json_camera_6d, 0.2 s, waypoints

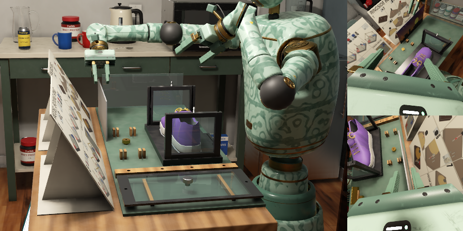R -263 -130 2013, 13 88 -45, -98 3 -21, 32. L 56 -190 1724, -71 48 52, 66 16 74, 110. Base. Camera 647, 3 -96 -29
{"right": {"position": [-0.263, -0.130, 2.013], "rotation": [0.167, -0.470, -0.867, -0.978, 0.034, -0.207], "gripper": 0.032}, "left": {"position": [0.056, -0.190, 1.724], "rotation": [-0.268, -0.864, 0.425, 0.656, 0.160, 0.738], "gripper": 0.110}, "base": [0.000, 0.000, 0.000]}

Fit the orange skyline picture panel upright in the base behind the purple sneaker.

{"right": {"position": [-0.263, -0.129, 2.013], "rotation": [0.166, -0.469, -0.867, -0.978, 0.033, -0.205], "gripper": 0.032}, "left": {"position": [0.056, -0.190, 1.724], "rotation": [-0.268, -0.865, 0.425, 0.655, 0.160, 0.738], "gripper": 0.110}, "base": [0.000, 0.000, 0.000]}
